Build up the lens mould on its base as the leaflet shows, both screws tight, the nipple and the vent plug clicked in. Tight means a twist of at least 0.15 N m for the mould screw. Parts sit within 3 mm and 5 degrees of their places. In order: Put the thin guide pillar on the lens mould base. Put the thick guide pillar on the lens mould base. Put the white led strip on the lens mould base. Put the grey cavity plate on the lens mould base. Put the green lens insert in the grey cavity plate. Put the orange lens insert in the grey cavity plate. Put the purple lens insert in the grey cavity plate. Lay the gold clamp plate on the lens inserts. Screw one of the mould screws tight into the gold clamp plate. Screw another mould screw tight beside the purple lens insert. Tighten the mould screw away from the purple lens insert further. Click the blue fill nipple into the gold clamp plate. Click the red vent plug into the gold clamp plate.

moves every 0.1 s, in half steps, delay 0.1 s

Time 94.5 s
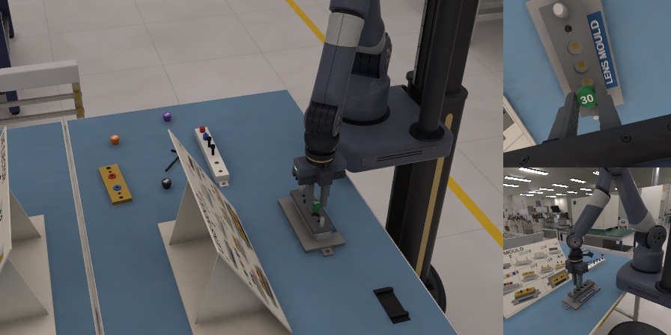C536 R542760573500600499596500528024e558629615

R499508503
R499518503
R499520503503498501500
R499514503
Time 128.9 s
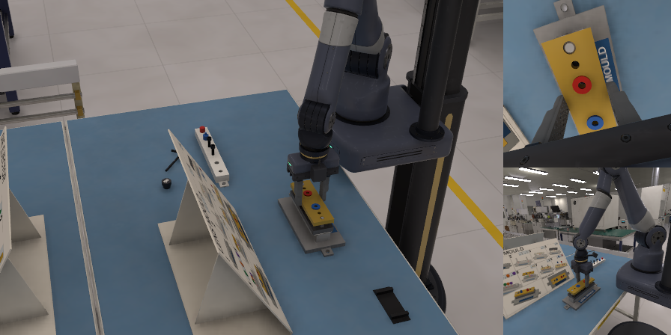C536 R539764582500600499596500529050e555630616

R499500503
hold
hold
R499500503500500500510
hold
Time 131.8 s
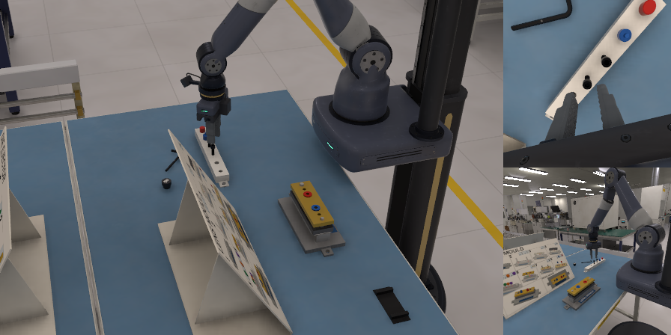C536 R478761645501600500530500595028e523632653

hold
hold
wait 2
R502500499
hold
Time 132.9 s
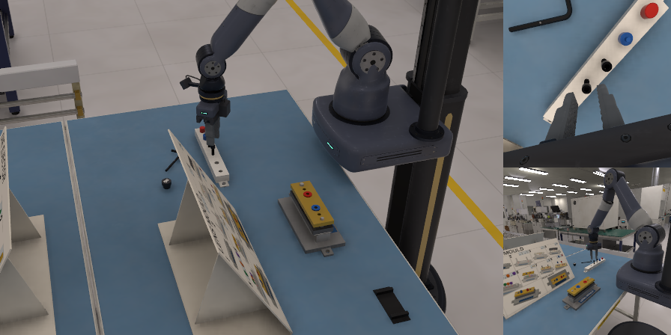C536 R479764645500600500530500595028e521633652

R500522500
R501512502
hold
hold
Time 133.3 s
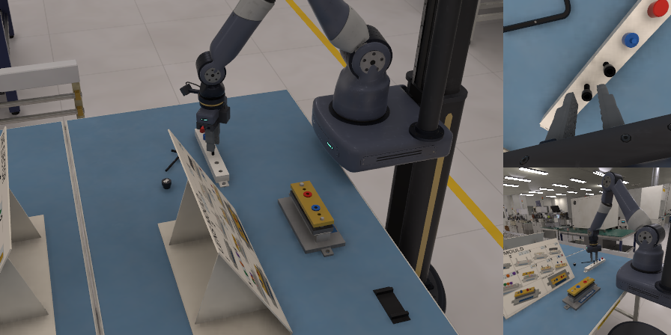C536 R478767645500600500530500595028e519635652

R500498500501500502472
hold
hold
hold
R503496501
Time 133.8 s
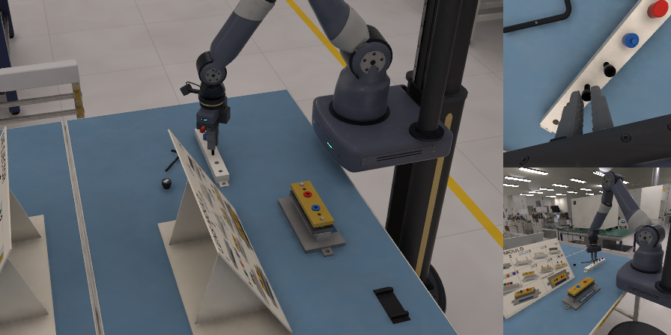C536 R478767645500600500530500595013e519635652

R503482501
R503464501
R507454493500498500500
R517452482500494500500
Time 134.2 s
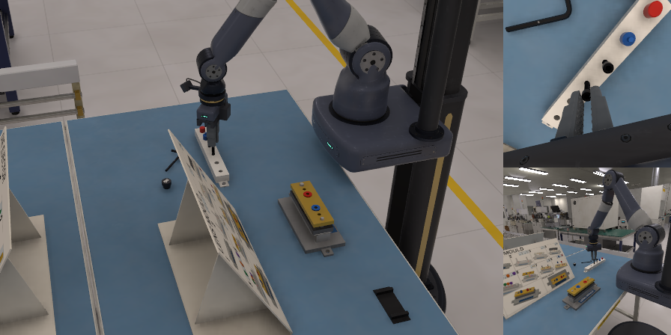C536 R479762645499600500530500595012e524631652

R538460456500486500500
R559470433499480498500
R570480420499476498500
R573484417499476498500
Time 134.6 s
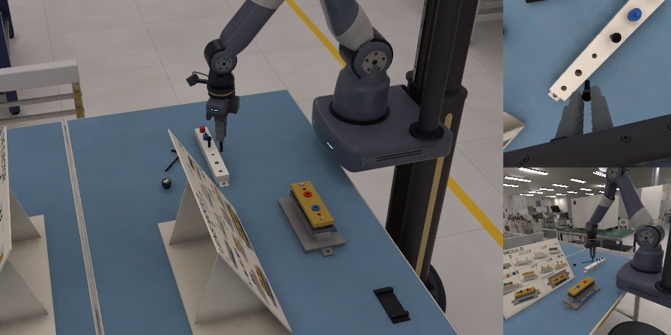C536 R488754634500600500519500598012e535625647

R575486416500476500500
R573488417498474501500
R573488417497474499500
R573488417499476498500
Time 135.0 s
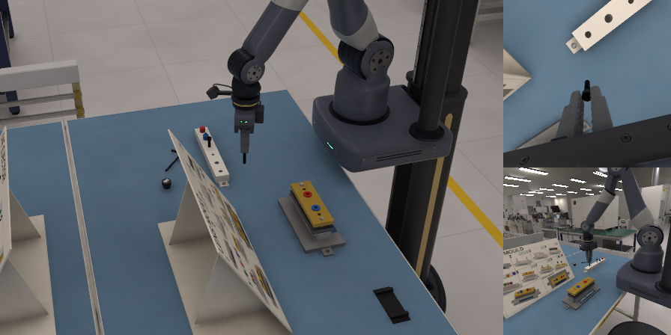C536 R504751615499600501500499600012e545623639

R570486417499476498500
R572486416499476498500
R572488416497476499500
R572488416497474499500
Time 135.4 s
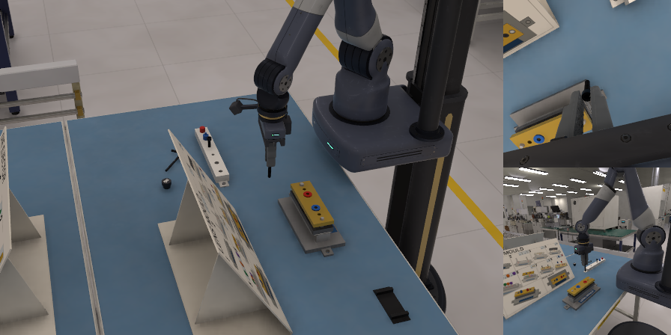C536 R519748597499600501482499598012e553622633

R573488417499474498500
R573490417499476498500
R570494420499476498500
R562498427499478498500
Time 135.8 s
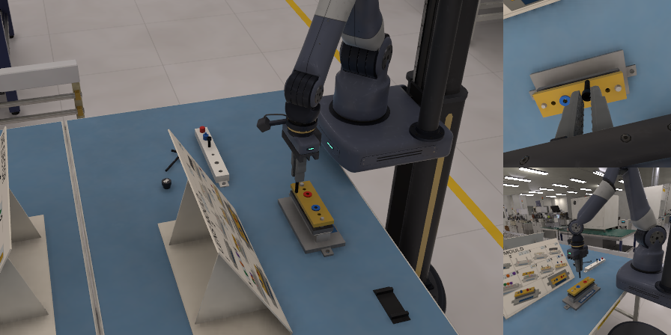C536 R535746578499600500464500593012e560623625

R546506446499482498500
R529512467497488499500
R512510485497494499500
hold
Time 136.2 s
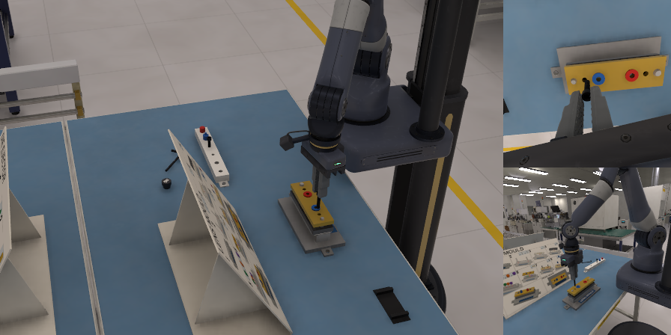C536 R543748568500600499453500588012e562625620

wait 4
R499498503
hold
hold
R499500503
hold
hold
R501508502501500502500
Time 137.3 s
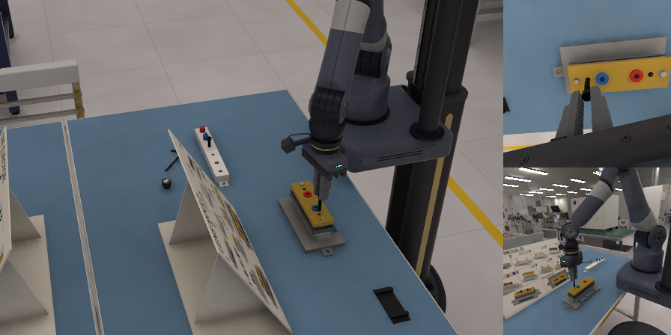C536 R543748568500600499453501588012e562625620

R502516503
R502516503
R500514504
R499518503
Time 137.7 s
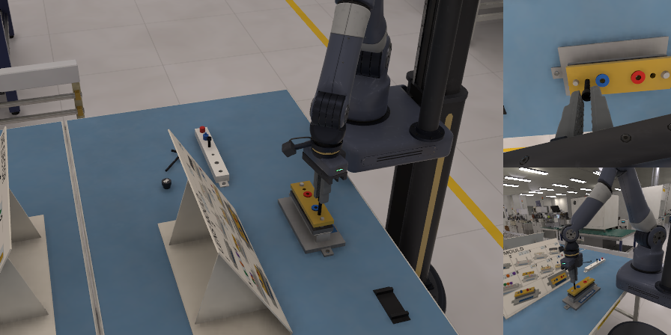C536 R544751568499600500453500588012e561627617

R499524503
R501530502
R501532502
R501526502
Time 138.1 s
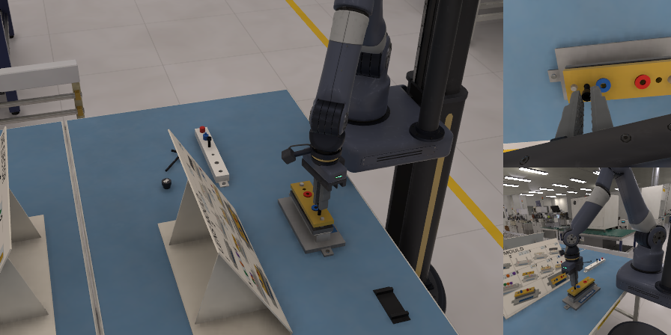C536 R544757568499600500453500588012e560630613

R499518503
R499508503498500501500
hold
hold
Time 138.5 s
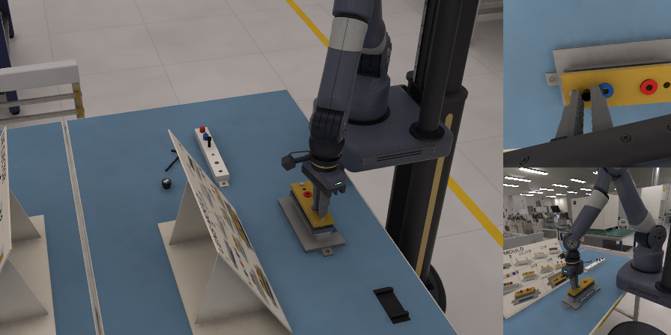C536 R544760568499600499453500588012e560631612

R499506503500544500500
R499506503499590498500
R499504503499610498500
R499504503499610498500
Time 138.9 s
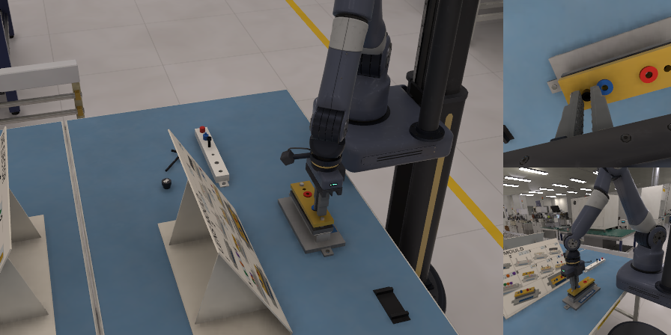C536 R544760568499600499494501600012e560631612

R499504503499610498500
R499504503499610498500
R499502503499612498500
R500502504499610498500
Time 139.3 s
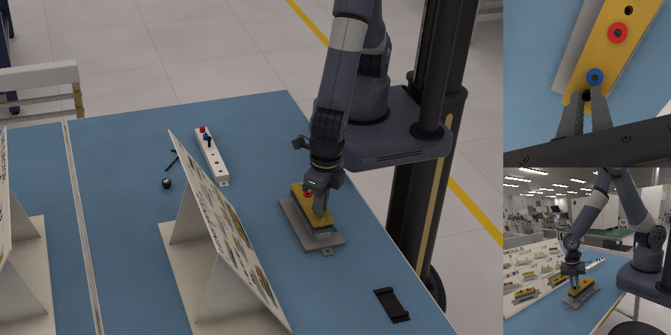C536 R544760568499600499569501572012e559631612

R500502504500610500500
R500502504500610500500
R500502504499610498500
R500502504497612499500
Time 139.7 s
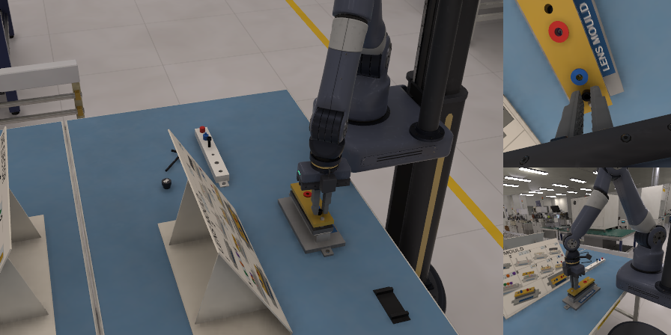C536 R543760568499600499600501499012e559631612

R500502504499612498500
R500502504499612498500
R500502504499610498500
R500502504499608498500
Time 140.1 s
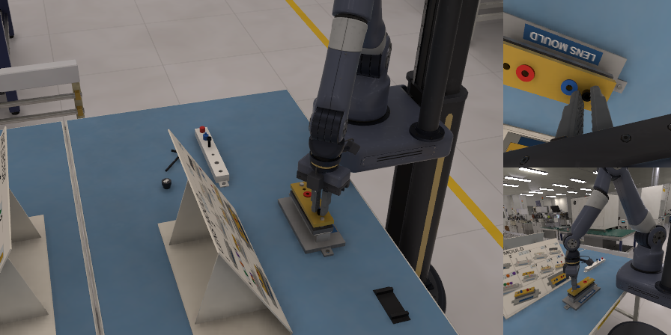C536 R543760568498600499567500426012e560631612

R502502506499612498500
R502502506499612498500
R502502503499610498500
R502502503499610498500
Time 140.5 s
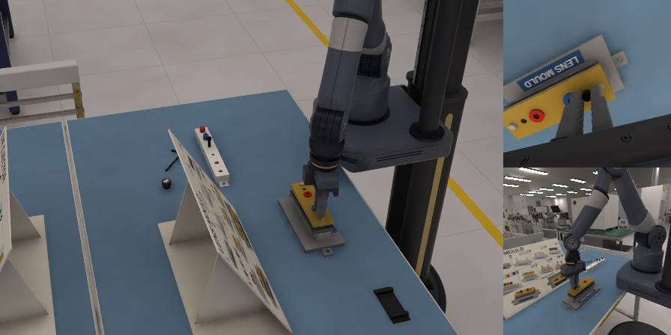C536 R543760568498600499492499400012e560631612

R502502503499612498500
R502502503499610498500
R502502503499610498500
R502502503499610498500
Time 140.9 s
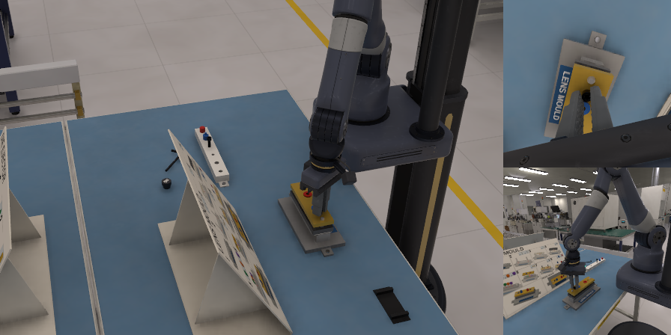C536 R543760568499600499421499438012e559631612

R502502503499612498500
R502502503499604498500
R502502503500564500500
R502502503500524500500
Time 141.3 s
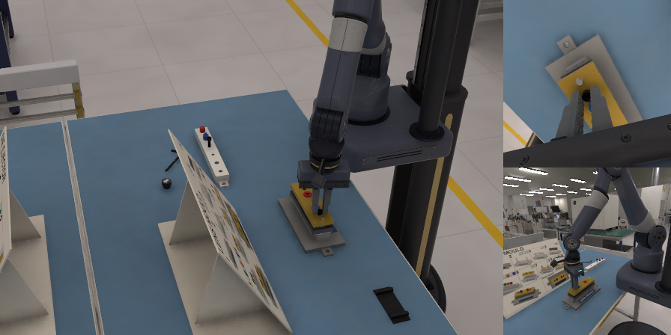C536 R543760568499600499400499509012e559631612

hold
hold
R502502503500500500510
R502502503500500500507
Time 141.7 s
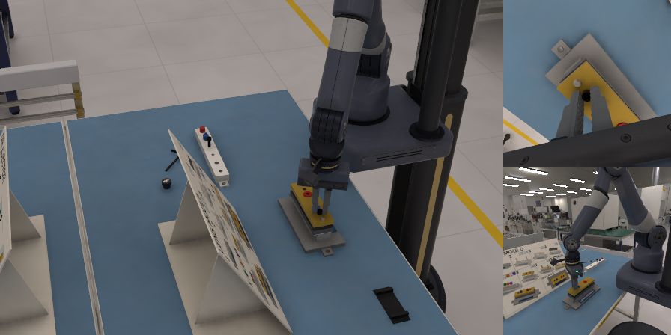C536 R543760568499600499401499514012e560631612

hold
hold
R498498501500476500500
R498498501500432500500
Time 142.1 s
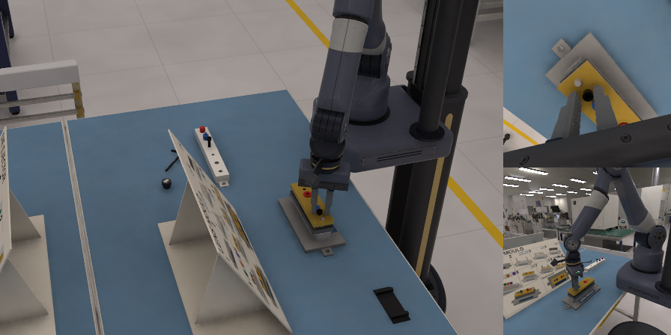C536 R544760568499600499401499512019e560631612

R498498501500402500500
R499498503501394502500
R501498502501394502500
R501498502503394501500
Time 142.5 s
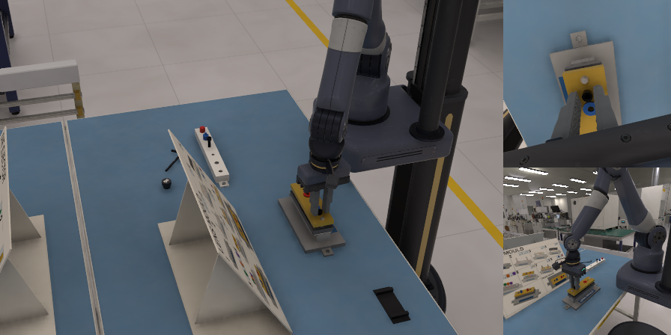C536 R544760568498600499417498444019e560631612

R498498501503392501500
R498500501500392500500
R501500502500392500500
R501498502503392501500
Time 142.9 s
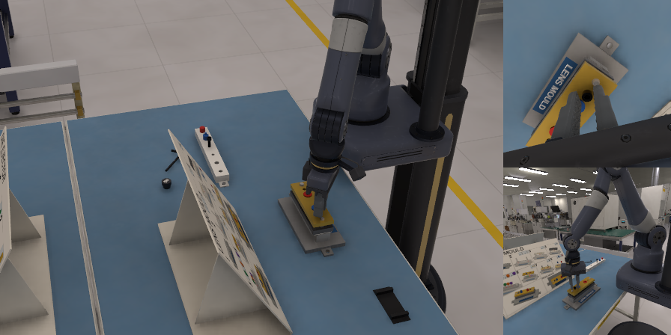C536 R543760568499600499484499401019e559631612

R499498503503392501500
R499500503500392500500
R499500503500392500500
R500498500501392502500
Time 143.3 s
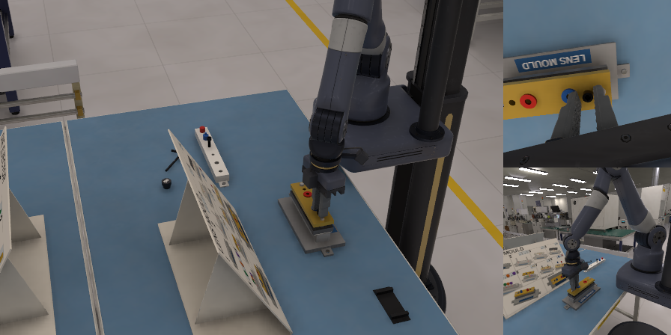C536 R544760568499600499560500420019e559631612

R500498500501390502500
R499498503503392501500
R499498503503392501500
R499500503500392500500
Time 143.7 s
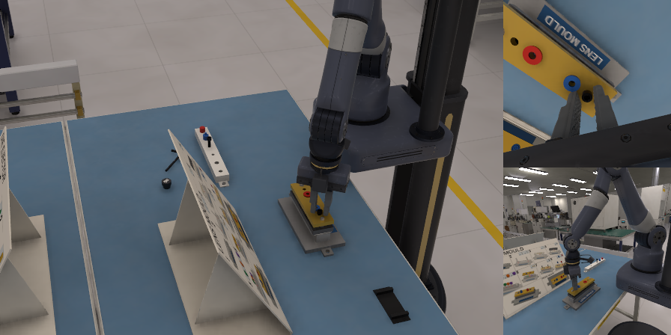C536 R543760568499600500599501490019e559631612

R501500502500392500500
R501498502501394502500
R500498500501392502500
R499498503501392502500
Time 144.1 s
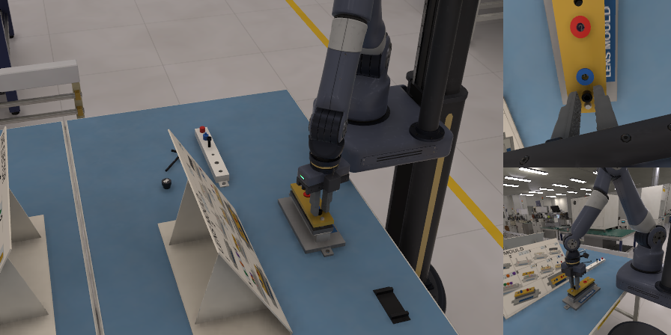C536 R544760568499600499576501565019e559631612

R499498503501392502500
R499498503503392501500
R498500501503392501500
R498500501500394500500
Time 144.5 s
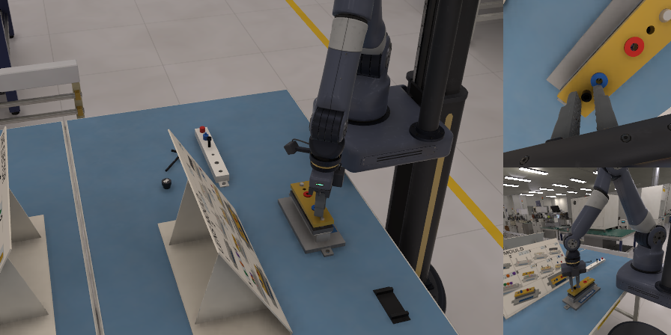C536 R543760568499600500505500600019e559631612

R501498502500392500500
R501498502501392502500
R501500502501404502500
R499500503500424500500
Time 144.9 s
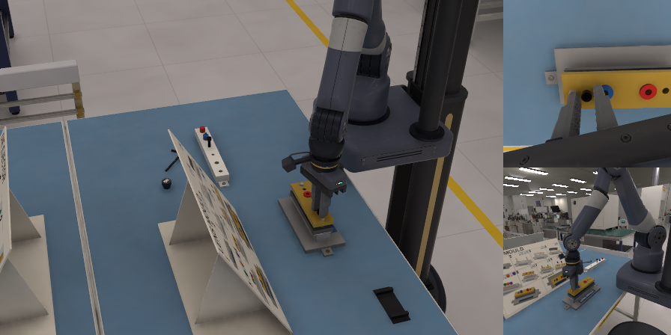C536 R543760568498600499432499573019e560631612

R499498503500454500500
R498498501500480500500
hold
hold
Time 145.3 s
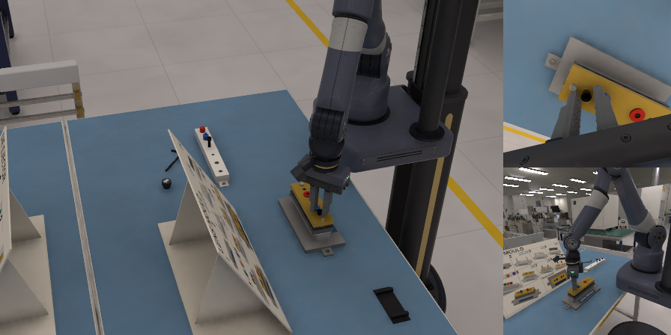C536 R543760568499600499413499550019e559631612

R501498502500502500481
hold
R501498502500500500500
hold
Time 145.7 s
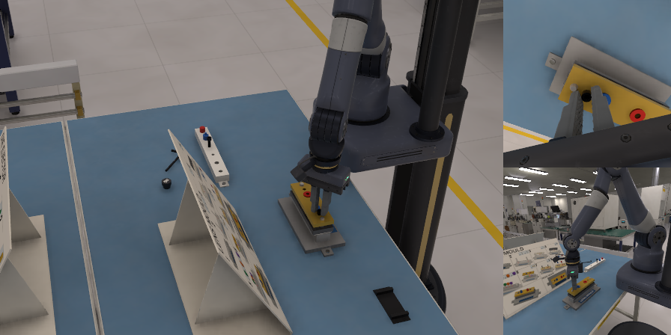C536 R543760568499600499414499550011e559631612

hold
hold
R499500503500524500500
R499500503500566500500
R499500503499594498500
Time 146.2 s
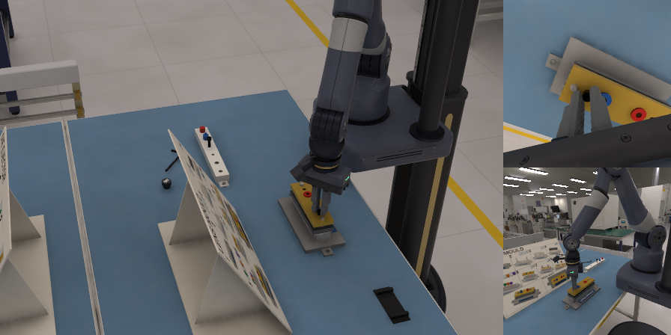C536 R543760568499600500422499562011e559631612

R499500503497602499500
R499500503497604499500
R499500503500604500500
R499500503500604500500
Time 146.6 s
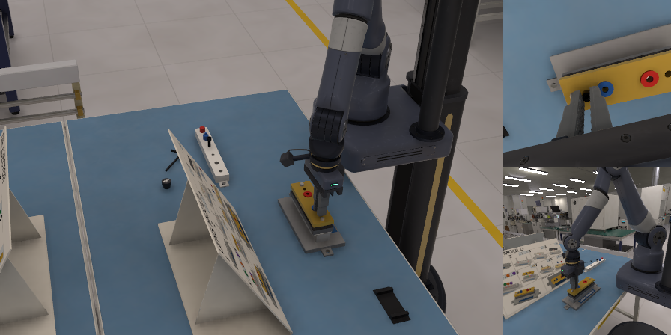C536 R543760568499600499487501599011e559631612

R499500503499604498500
R499500503499604498500
R499500503499606498500
R499500503498604501500
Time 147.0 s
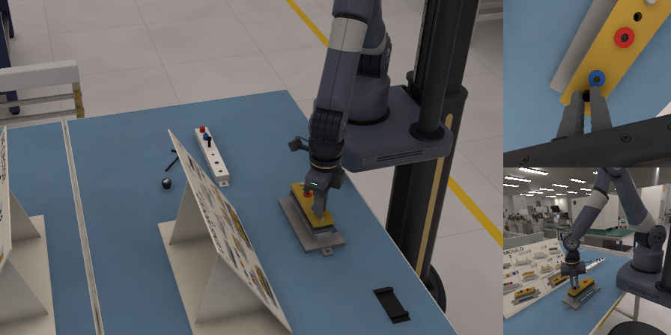C536 R543760568499600500561501580011e559631612

R499500503498604501500
R499500503499606498500
R498500501499606498500
R498500501499604498500
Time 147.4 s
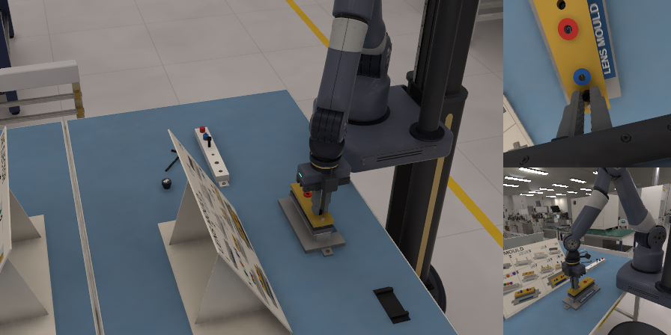C536 R543760568499600499599501513011e559631612

R498500501498604501500
R498500501498604501500
R498500501497604499500
R498500501497604499500
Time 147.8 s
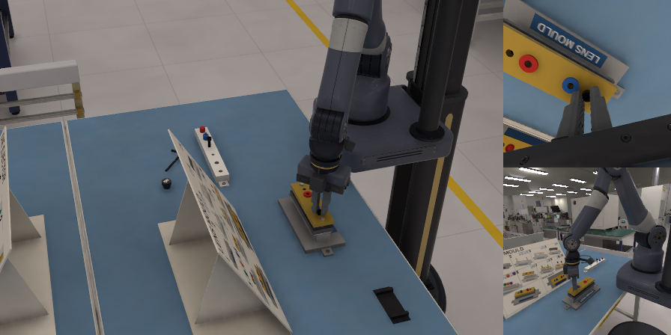C536 R544760568499600500580501440011e559631612

R498500501497604499500
R498500501499604498500
R497498502499604498500
R497498502498604501500
